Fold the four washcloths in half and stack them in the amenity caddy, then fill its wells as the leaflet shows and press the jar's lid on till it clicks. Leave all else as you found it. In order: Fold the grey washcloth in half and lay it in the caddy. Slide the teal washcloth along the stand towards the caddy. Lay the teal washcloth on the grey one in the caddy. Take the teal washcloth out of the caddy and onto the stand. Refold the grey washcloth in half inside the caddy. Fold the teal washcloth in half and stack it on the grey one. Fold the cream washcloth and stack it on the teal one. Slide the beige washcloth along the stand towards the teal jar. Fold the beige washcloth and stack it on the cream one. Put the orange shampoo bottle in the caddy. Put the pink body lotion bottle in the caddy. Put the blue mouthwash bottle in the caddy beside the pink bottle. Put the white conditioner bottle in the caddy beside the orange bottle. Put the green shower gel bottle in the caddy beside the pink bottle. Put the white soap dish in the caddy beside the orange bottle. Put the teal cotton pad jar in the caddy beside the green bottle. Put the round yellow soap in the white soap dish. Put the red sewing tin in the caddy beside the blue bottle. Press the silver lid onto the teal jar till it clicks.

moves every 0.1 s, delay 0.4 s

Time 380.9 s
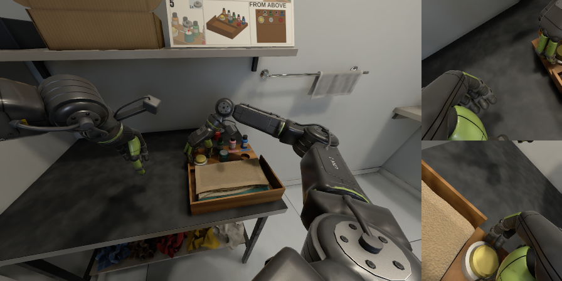C535 R487595355499600500405499470058t515510625i524583626m506582625r490540559l479539553e575561333 L451570321514599490533486407046t515484624i521423625m504422625r487422622l472420609e404506242 E467535

R500483499r500500502
R499474498r500500502l501500502
R499470498r500500502l500500502
R500473499
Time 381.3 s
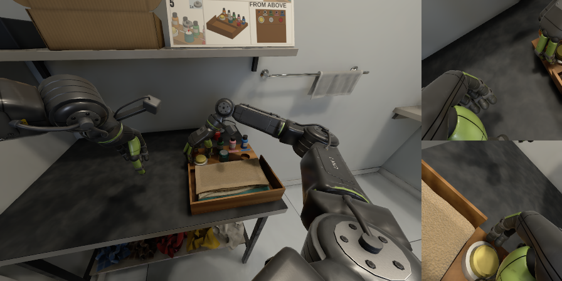C535 R487595355499600500405499470055t515512625i524582626m506582625r490540563l478539556e575560333 L451570321514599490533486407046t515484624i521423625m504422625r487422622l472420609e404506242 E467535

R500478499
R500487499
hold
hold
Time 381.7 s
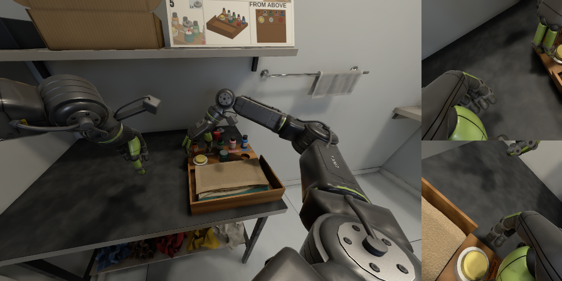C535 R487584355499600501405499470055t515512625i524582626m506582625r490540565l479539559e573557334 L451570321514599490533486407046t515484624i521423625m504422625r487422622l472420609e404506242 E467535

hold
R502498506500503500500
R505496516500506499500
R509495525499510499500
R511496530499512499500
